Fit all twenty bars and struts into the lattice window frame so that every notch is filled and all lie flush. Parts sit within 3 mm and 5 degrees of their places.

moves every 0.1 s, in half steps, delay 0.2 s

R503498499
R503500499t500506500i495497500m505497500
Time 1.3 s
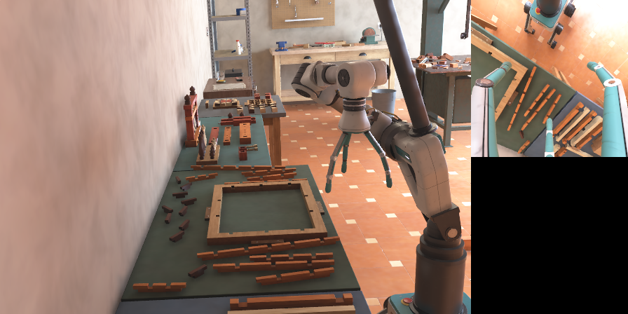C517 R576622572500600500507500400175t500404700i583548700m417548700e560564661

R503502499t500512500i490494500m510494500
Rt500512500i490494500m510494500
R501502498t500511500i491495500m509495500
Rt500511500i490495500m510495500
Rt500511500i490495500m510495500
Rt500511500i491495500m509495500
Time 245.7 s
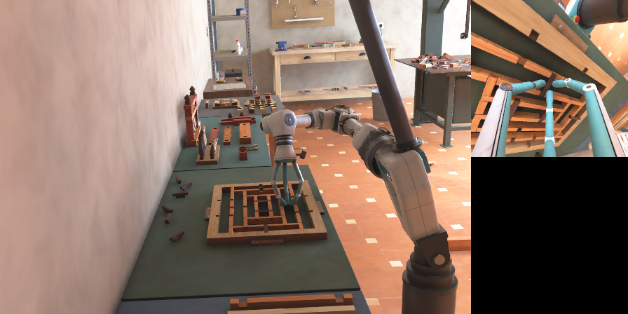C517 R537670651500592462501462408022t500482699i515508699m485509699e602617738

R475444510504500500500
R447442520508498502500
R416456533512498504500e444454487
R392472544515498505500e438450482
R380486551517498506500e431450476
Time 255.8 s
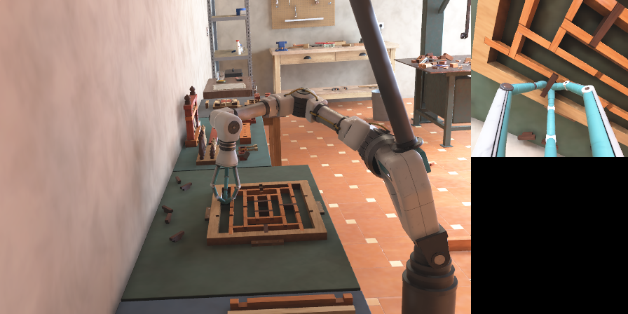C517 R481672669489599504497504400006t500487698i505507696m497507696e561594718

R501498494t500507498i498495499m502494499
R502498492498500499500t500506499i500497500m500496500
R501496494487500495500t500504499i502498500m498497500
R500496500471498494500t500504499i503499501m497498501
R501494507461498493500i503500501m497499501
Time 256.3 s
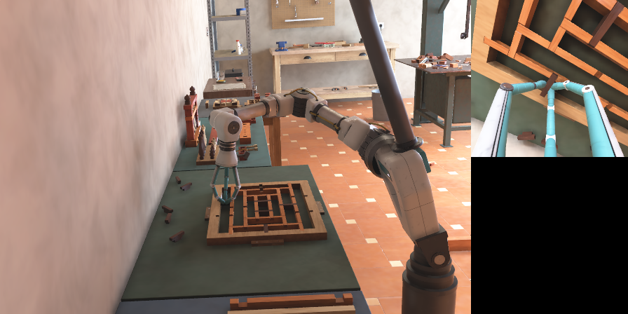C517 R480672668489599504497504400008t500486699i506506697m496506697e561594718

R500494509456498493500t500505499i503501501m496500501
R499494511454498492500t500504499m496500501
R499496511454498492500i502500501e520538522
R499496511454498494500t500504499e517542520
R499496511456498493500i502500500m496499501e511538514
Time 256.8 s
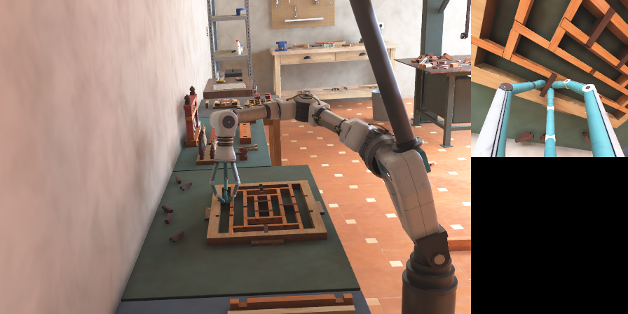C517 R481671668494598480498480402011t500484700i509507698m495506698e565601723

R499496506469498495500
Rt500503499
hold
hold
hold
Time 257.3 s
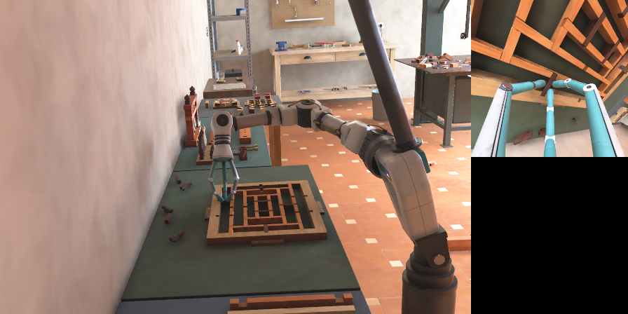C517 R480670669499589455498455411015t500483700i512507698m491507699e568607726

R503496499m499499500
R503494499t500502499i502501500m497500500
R502494501t500498500i505502501m494502501
R502490501t500495500i506503501m492503500
R503478499i505503501m492504501
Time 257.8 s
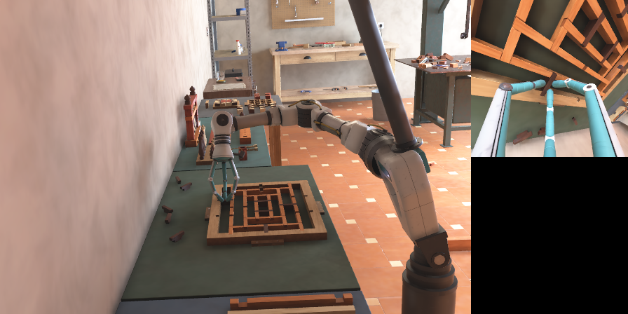C517 R480670669499589455498455411016t500483700i512507698m490507699e568607726

R500462496m492503501
R492446480503494504500m497501500
R482440461507486508500
R469452437512476511500m501500500
R459468418518470514500
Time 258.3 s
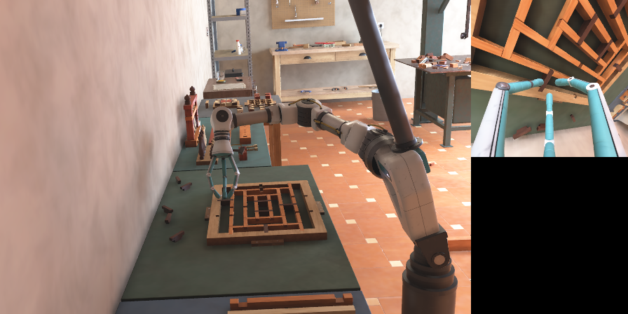C517 R480665669499589455498455411031t500478700i518511699m480511700e568605725

R452482406520464514500
R450490400521462515500e415468425
R448494399520460514500e417466417
R448496399520460513500e421474413
R448496399520460513500e418480405
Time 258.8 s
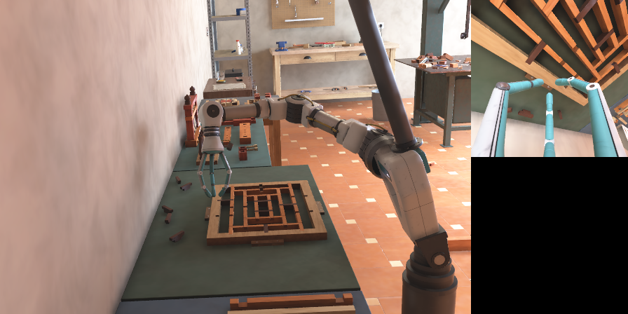C517 R470659652500594466524468409030t500478700i518511699m481511700e551597711

R449498398521460511500e422484397
R449496398521460511500e426484390
R451496399521460508500e431488384
R450496400521460508500
R450498400520460506500
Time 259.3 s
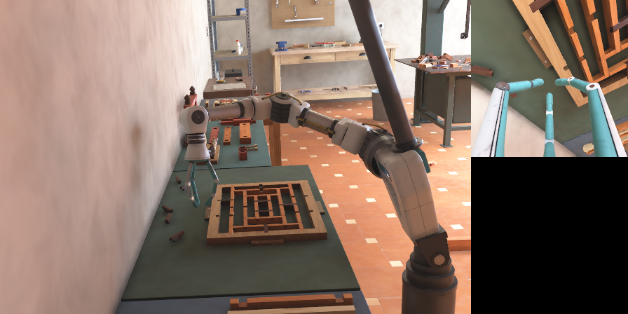C517 R459659632500598481552484416030t500478700i518511699m481511700e535591689

R449500402520460506500
R453502407518462505500
R460510416516466504500
R467520432514472503500
R477526452510480503500
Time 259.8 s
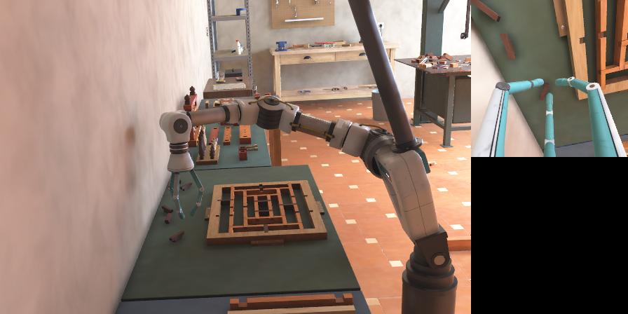C517 R448660613501600494574496433030t500478700i518511699m481511700e524592662

R488528471506488501500
R495520488
hold
hold
hold
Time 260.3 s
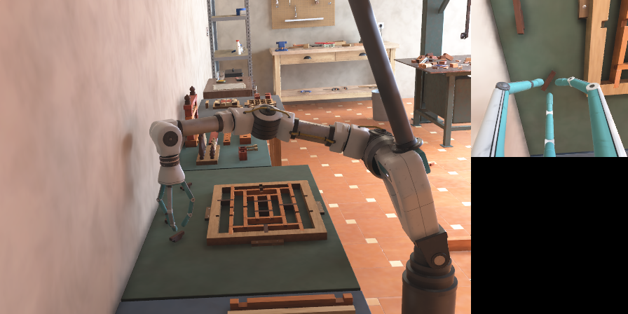C517 R444665605501600500582500442030t500478700i518511699m481511700e521596651

R504516500t500499500i502501500m499501500
R504532500
R504542500t500499500
R503538499499502502500
R503522499
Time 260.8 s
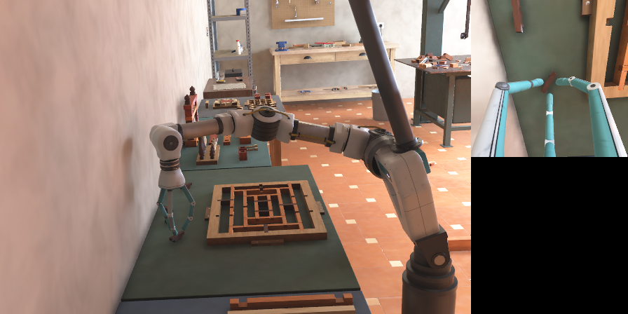C517 R444670605500600500582500442033t500478700i520512700m480512700e521598653

R504510497
R504502497500500500500
hold
hold
hold
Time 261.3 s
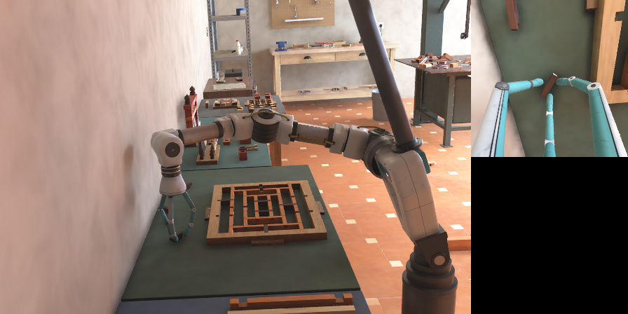C517 R444673605500600500581500442033t500477700i520512700m480512700e521599654

Rt500506500i495497500m505497500
Rt500512500i490494500m510494500
Rt500512500i490494500m511493500
Rt500503499i496498499m505497499
Rt500511495i488492494m512492494
Rt500519491i479486489m521486488
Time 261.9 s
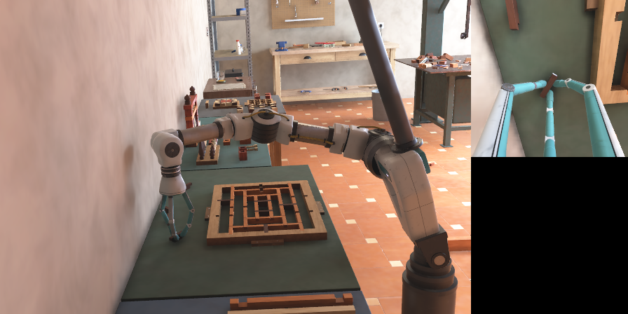C517 R444673605500600500581500442015t500486700i512508700m489508700e521599654

Rt500524490i476484488m523484487
Rt500524491i481484490m519484490
Rm518483490
Rt500522491i482483490
R503486499m517482490
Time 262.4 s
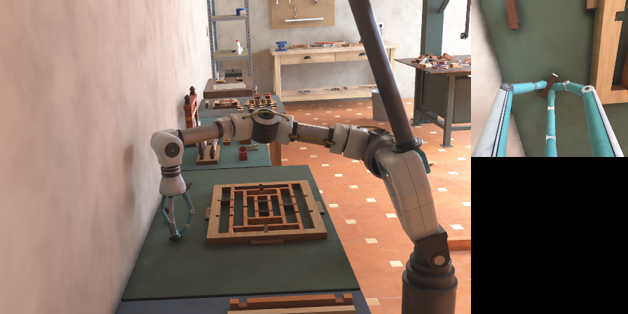C517 R444673605500600500581500442006t500488698i505507696m496507696e521599654

R503468499
R509444500500496500500i483482490
R520422501500490500500i480484489m520484489
R537422507500480500500
R558438514500468500500
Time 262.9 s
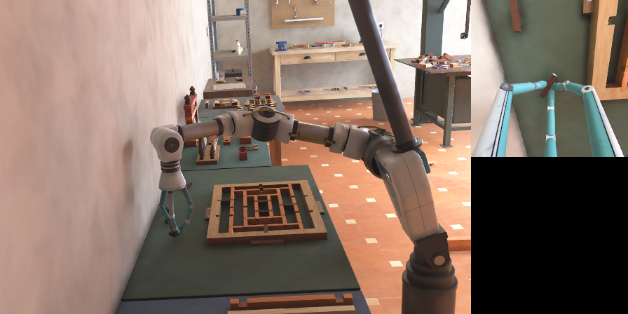C517 R445666606500600500582500443006t500487698i505506696m496506696e521595654

R573464519500458500500
R581482521500452500500e531472581
R585492523500450500500
R586496521498450499500
R587498522498450499500
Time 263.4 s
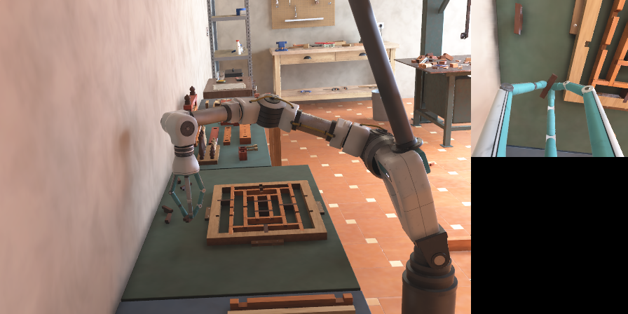C517 R458658609499600500595501469006t500487698i504507696m496507696e527587668

R585498523498450499500
R585498523500450500500
R586498521501452498500
R586498521501450498500
R586496521501450498500
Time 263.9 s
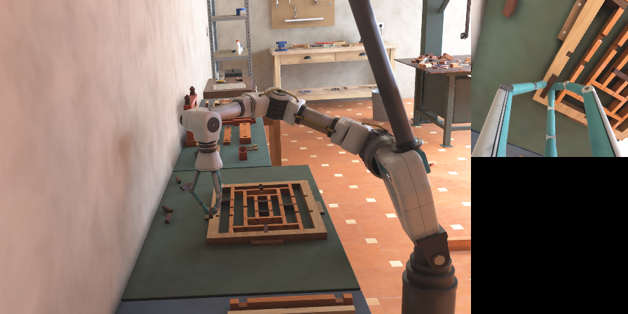C517 R474658614499600499600501501006t500487698i504507696m496507696e533586681

R586498521498450499500e535504558
R586498521498450499500
R584498520498450499500
R584496520500450500500
R584498520500450500500
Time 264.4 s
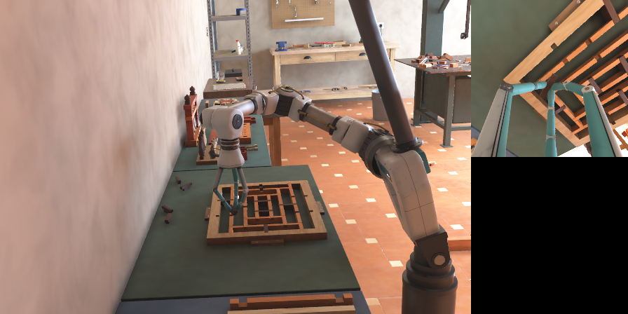C517 R492658619499600498593501536006t500487698i504507696m496507696e540586694

R585498523500452500500
R585498523500452500500
R585498523500450500500e539512547
R586498521500450500500
R586498521500450500500
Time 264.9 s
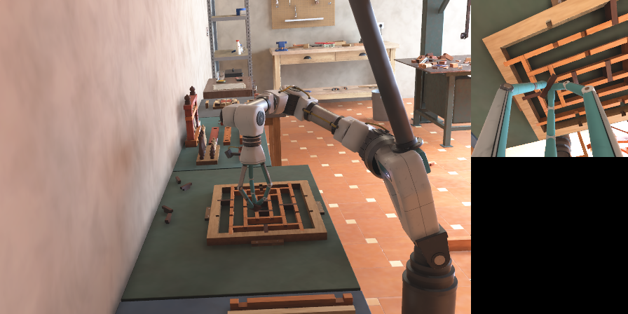C517 R509658624499600498575502567006t500487698i504507696m496507696e548588704

R586498521500450500500
R583498522500450500500
R584498520498450499500
R584498520498450499500e546520542
R584498520500452500500e544518541
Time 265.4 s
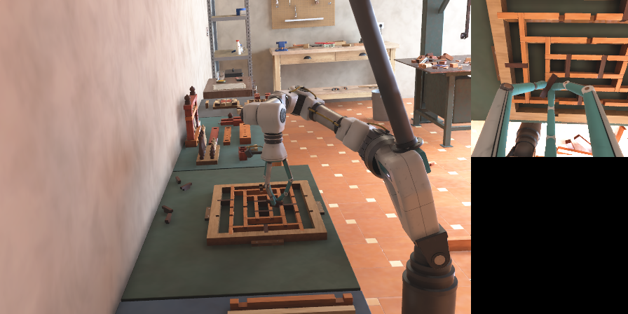C517 R526658629499600497546503589006t500487698i504507696m496507696e556591713

R584498520499452502500e548518538
R578504519500456500500e543522535
R568512517500460500500
R554524514500468500500
R535532507500478500500
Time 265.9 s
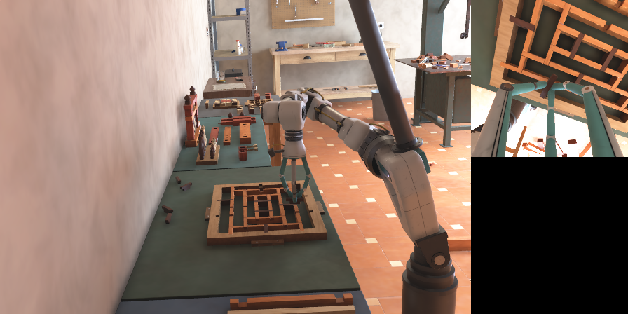C517 R544659634500600496510504599006t500487698i504507696m496507696e566595722

R521528504
hold
R504506497
hold
hold
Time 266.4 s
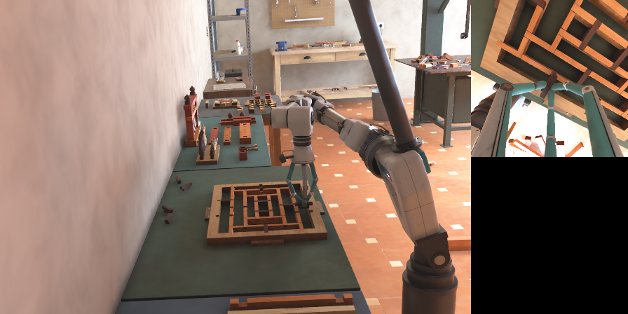C517 R549664635500600496501504600006t500487698i504507696m496507696e568598724

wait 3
R500506500500502491500m519483489
R499514502500502482500
R497518501
R498514499
R499508497
